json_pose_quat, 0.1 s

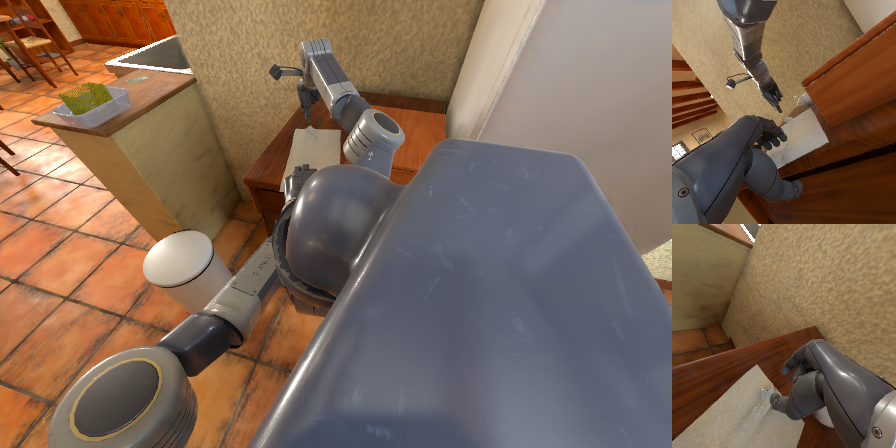R 366 -839 75, 4 -6 -100, 53 -84 7, 19, tips 15 23 124, 15 70 125, 6 43 75, -10 40 66, -22 39 59. L 249 -549 12, 13 -63 -76, -23 73 -65, 64, tips 15 -7 124, 21 -86 125, 4 -86 125, -12 -87 121, -27 -89 109. Camera 53 -79 473, 17 -62 -77, -96 -27 0
{"right": {"position": [0.366, -0.839, 0.075], "rotation": [0.033, 0.960, 0.278, 0.011], "gripper": 0.019, "thumb": [0.015, 0.023, 0.124], "index": [0.015, 0.070, 0.125], "middle": [0.006, 0.043, 0.075], "ring": [-0.010, 0.040, 0.066], "little": [-0.022, 0.039, 0.059]}, "left": {"position": [0.249, -0.549, 0.012], "rotation": [0.023, -0.130, 0.929, -0.345], "gripper": 0.064, "thumb": [0.015, -0.007, 0.124], "index": [0.021, -0.086, 0.125], "middle": [0.004, -0.086, 0.125], "ring": [-0.012, -0.087, 0.121], "little": [-0.027, -0.089, 0.109]}}

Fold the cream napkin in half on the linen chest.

{"right": {"position": [0.365, -0.839, 0.059], "thumb": [0.016, 0.023, 0.125], "index": [0.015, 0.070, 0.126], "little": [-0.021, 0.039, 0.060]}, "left": {"position": [0.236, -0.556, 0.001], "rotation": [0.042, -0.113, 0.932, -0.341], "thumb": [0.015, -0.008, 0.124], "little": [-0.027, -0.088, 0.109]}}
